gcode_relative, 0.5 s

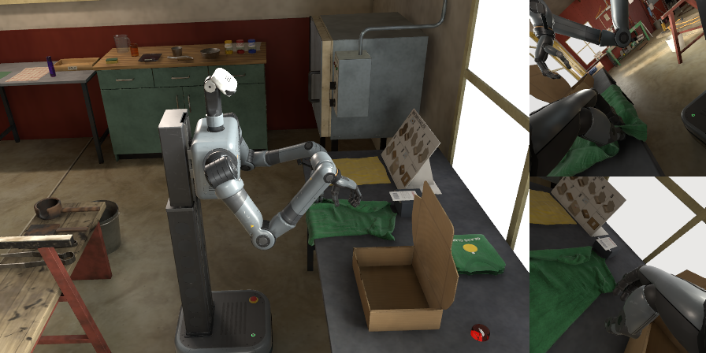R 539 -151 187, -1 0 -100, 97 26 -1, 42, tips 17 17 123, 26 76 124, 6 76 124, -15 76 121. L 453 139 24, -2 -23 -97, 10 97 -23, 0, tips 16 -39 125, 24 -51 125, 6 -50 126, -13 -48 121. Base. Camera 246 -1768 1210, -1 88 -48, 100 -2 -4

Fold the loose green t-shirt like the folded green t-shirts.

T1 G91 G1 X0.0 Y0.0 Z0.0 A0.0 B0.0 C0.0 S42.4
T2 G91 G1 X-19.5 Y27.2 Z14.3 A0.4 B0.5 C2.4 S0.0
